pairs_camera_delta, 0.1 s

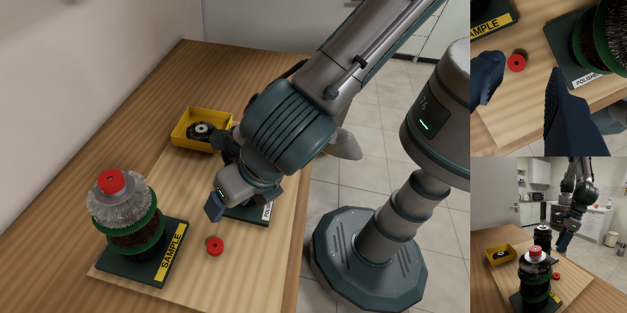R 6 76 500, -19 42 88, 82 -42 38, 46. Camera 1443, 1 -67 -74

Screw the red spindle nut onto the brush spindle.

position x=-7 y=+23 z=+13 rotation rx=-6.0 ry=+6.8 rz=+2.6
